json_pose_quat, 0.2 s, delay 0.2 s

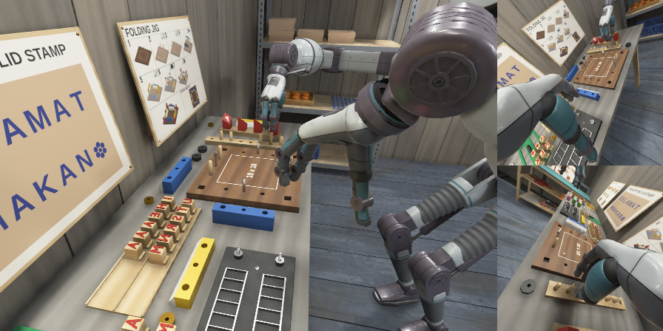R 655 -247 99, 4 6 -100, 57 82 7, 19, tips 21 38 153, 34 78 155, 9 78 154. L 712 338 212, 0 0 -100, -50 86 0, 119, tips 22 14 152, 30 -130 154, 6 -130 154. Camera 893 695 479, -14 -86 -50, -99 15 1
{"right": {"position": [0.655, -0.247, 0.099], "rotation": [0.009, 0.302, 0.953, 0.036], "gripper": 0.019, "thumb": [0.021, 0.038, 0.153], "index": [0.034, 0.078, 0.155], "middle": [0.009, 0.078, 0.154]}, "left": {"position": [0.712, 0.338, 0.212], "rotation": [0.000, -0.260, 0.966, 0.002], "gripper": 0.119, "thumb": [0.022, 0.014, 0.152], "index": [0.030, -0.130, 0.154], "middle": [0.006, -0.130, 0.154]}}

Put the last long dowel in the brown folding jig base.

{"right": {"position": [0.655, -0.247, 0.085], "rotation": [0.010, 0.301, 0.953, 0.036]}}
